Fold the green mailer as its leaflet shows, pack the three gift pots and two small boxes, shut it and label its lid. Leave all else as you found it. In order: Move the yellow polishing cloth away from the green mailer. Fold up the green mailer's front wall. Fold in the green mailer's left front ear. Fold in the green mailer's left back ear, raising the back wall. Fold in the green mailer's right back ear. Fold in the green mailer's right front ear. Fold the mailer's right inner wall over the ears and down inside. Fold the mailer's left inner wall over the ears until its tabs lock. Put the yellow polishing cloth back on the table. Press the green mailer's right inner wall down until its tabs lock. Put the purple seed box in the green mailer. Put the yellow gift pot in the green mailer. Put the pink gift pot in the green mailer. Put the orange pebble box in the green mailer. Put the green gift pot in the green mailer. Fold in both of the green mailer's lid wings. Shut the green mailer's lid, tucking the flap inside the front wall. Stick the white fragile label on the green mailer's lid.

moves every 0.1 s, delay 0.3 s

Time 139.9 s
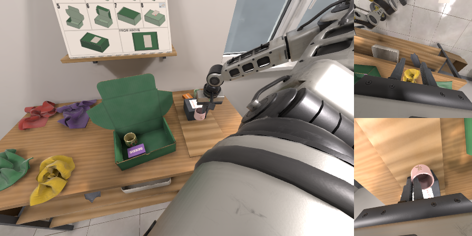C544 R537606365499598517400500495005e586511321 L393594233505597522401509485040e399546150 E451545

R470469493500493500500
R453473488500489500500
R442487485500486500500
R437496485500485500500
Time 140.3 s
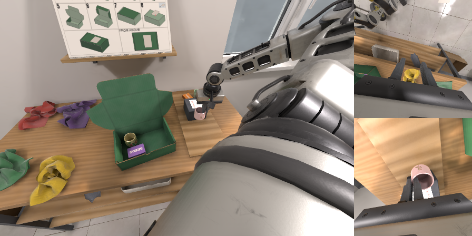C544 R531600363498598517401500490005e586511321 L393594233505597522401509485040e398545150 E451545

R437498485500486500500
R437499485500486500500e454579521
R436501484500485500500
R436503483500485500500
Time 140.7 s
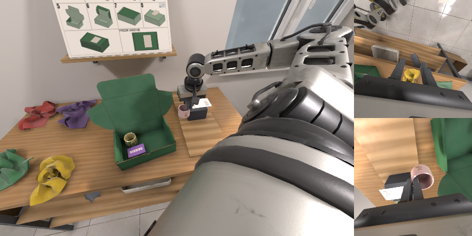C545 R509596358495599516404500472005e578538331 L393594233505597522401509485040e398545150 E451545

R437506483500485501500
R442512485501486501500
R451521487501488500500
R471533492500493501500
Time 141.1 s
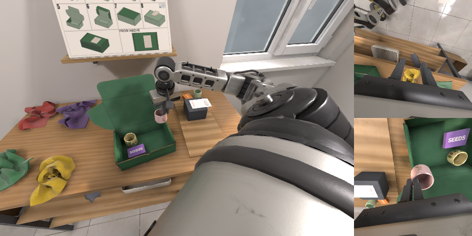C544 R482597352492599515412500452005e553561337 L393594233505598522401509485040e399546150 E451545

R489542497
R500543500
R501537500500500500500
R500528500
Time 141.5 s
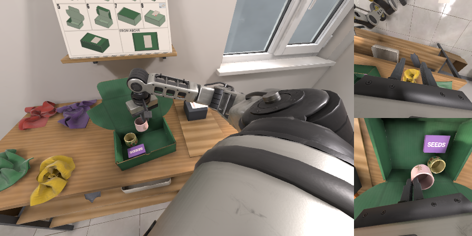C544 R464610348490598514420500440005e541568335 L393594233505597522401509485040e399546150 E451545

R501521499
R501512500
hold
hold
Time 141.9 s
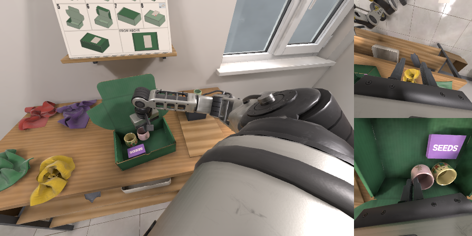C544 R464622348490598514420500440005e542572333 L393594233505597522401509485040e399546150 E451545

hold
R500500500500500500514
R500500500500500500509
hold
